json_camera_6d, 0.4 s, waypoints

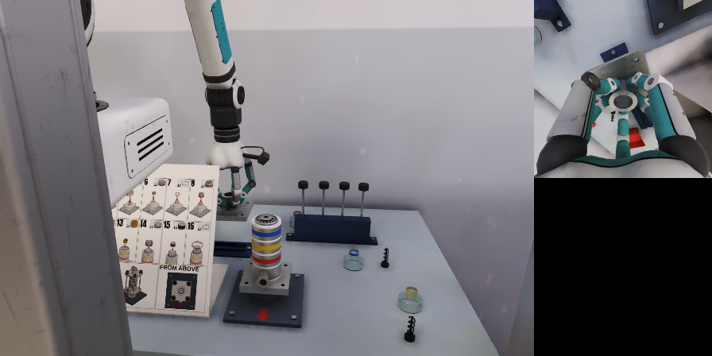R -89 52 976, 1 94 33, -99 5 -9, 25, tips 0 -20 145, 20 -7 146, 12 17 146, -12 17 146, -19 -7 146. Base. Camera 520, -1 -94 -34
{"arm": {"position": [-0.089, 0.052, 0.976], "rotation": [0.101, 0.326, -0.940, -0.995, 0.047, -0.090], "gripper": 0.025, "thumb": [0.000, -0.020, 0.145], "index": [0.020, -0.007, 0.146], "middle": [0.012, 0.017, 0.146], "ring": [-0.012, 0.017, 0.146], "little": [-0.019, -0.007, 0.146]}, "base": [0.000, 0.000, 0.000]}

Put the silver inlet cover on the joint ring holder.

{"arm": {"position": [-0.105, 0.120, 1.012], "rotation": [0.101, 0.334, -0.937, -0.995, 0.045, -0.091], "gripper": 0.011, "thumb": [0.000, 0.005, 0.129], "index": [-0.014, 0.005, 0.120], "middle": [-0.008, -0.012, 0.121], "ring": [0.008, -0.013, 0.119], "little": [0.014, 0.005, 0.120]}, "base": [0.000, 0.000, 0.000]}
